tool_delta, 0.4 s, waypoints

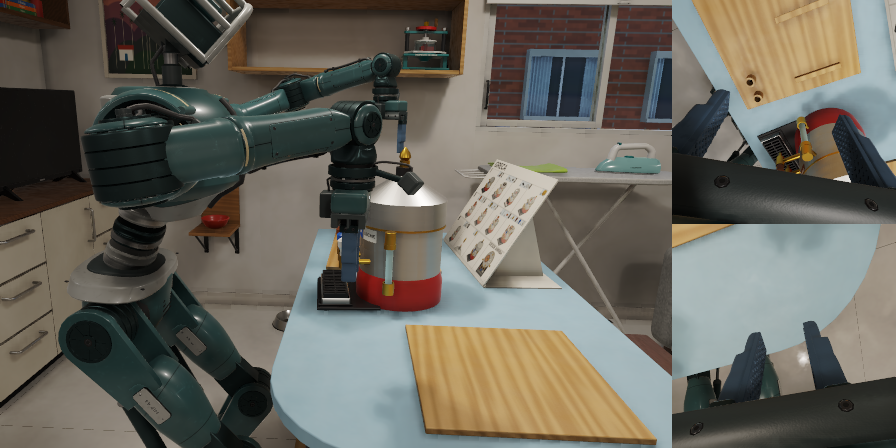R 26 237 697, 0 100 -1, -13 -1 -99, 34. L 130 115 1347, 1 100 -1, 80 -1 -60, 90. Base. Camera 428, 0 24 97, 100 -2 0

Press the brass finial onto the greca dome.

R500499500499500499500 L504497501501500500500 B500500500
